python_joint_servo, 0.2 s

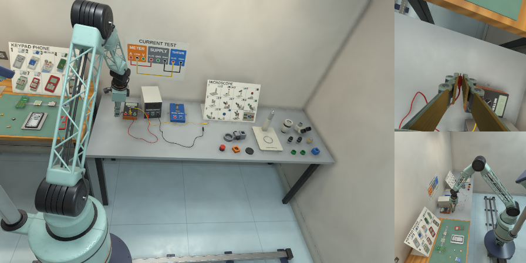R joints -2 38 111 18 26 57, 776 69 833, 10 14 -99, 94 32 14, 11. Torso joints 37. Base. Camera -419 -396 1940, 73 -5 -69, 10 -98 17
arm.servo_j([-0.030, 0.664, 1.945, 0.317, 0.450, 0.986])
arm.gripper.move(0.011)
torso.move(0.037)
base.move(0.000, 0.000, 0.000)

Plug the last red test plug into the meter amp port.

arm.servo_j([-0.097, 0.655, 1.939, -0.040, 0.406, 1.270])
arm.gripper.move(0.000)
